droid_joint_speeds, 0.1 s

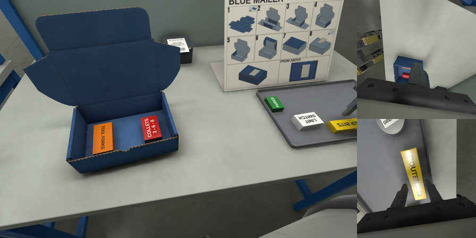R joints 116 105 -121 86 -96 84 -97, 267 -616 42, 0 0 -100, -98 18 0, 46. L joints 117 59 -116 83 -57 84 -73, 477 310 203, -2 -35 -94, 100 -6 0, 0. Torso joints 418. Base. Head -18 50. Camera 113 -24 436, 61 -20 -77, -31 -95 0

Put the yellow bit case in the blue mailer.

[-0.06, -0.02, -0.10, -0.02, 0.04, -0.15, 0.00, 0.61, 0.03, -0.01, 0.01, -0.02, 0.01, 0.04, 0.01, 1.00, -0.020, 0.000, 0.000, 0.00, 0.00, 0.00]
